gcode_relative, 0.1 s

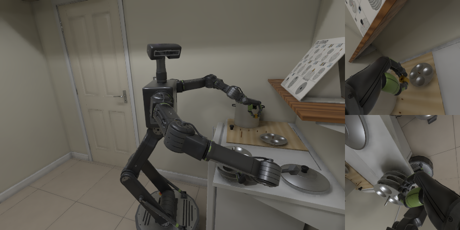R 421 -387 986, -13 99 -2, 5 -1 -100, 4, tips 16 41 123, 23 59 124, 6 62 124, -10 43 56, -22 42 51. L 614 55 1051, 30 9 -95, -93 -17 -31, 13, tips 14 -32 124, 24 -58 125, 6 -63 125, -10 -43 56, -22 -42 51. Base. Camera 194 -1042 1450, -10 94 -34, 99 9 -4

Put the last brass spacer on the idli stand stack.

T1 G91 G1 X-1.4 Y-9.6 Z0.2 A0.0 B0.0 C0.0 S11.2
T1 M100 (thumb) 0.0 -3.2 1.0
T1 M100 (index) 0.0 1.4 0.6
T1 M100 (ring) 0.1 -0.6 2.0
T1 M100 (little) -0.2 -0.5 1.6
T2 G91 G1 X-13.2 Y-23.7 Z0.4 A0.4 B0.7 C-6.4 S0.0
